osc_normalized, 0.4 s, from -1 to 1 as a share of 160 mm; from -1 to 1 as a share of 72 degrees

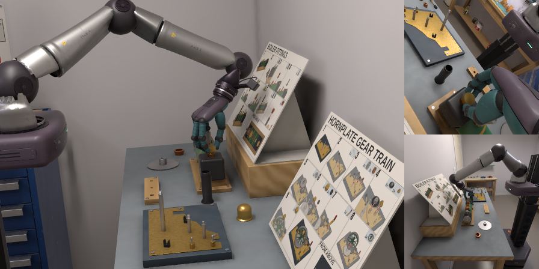R 537 100 123, -1 -3 -100, -89 -46 3, 19, tips 15 29 124, 24 64 125, 6 63 125, -11 43 56, -22 42 51. Base. Camera 416 -1392 584, 6 96 -27, 99 -8 -6

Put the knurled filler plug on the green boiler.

[0.006, 0.001, 0.004, -0.004, 0.002, -0.297, 0.91, 0.000, 0.000, 0.000, 0.000, 0.000, 0.000, 0.000, 0.000, 0.000, 0.000, 0.000, 0.000, 0.000, 0.000, 0.000, 0.000, 0.000, 0.000]
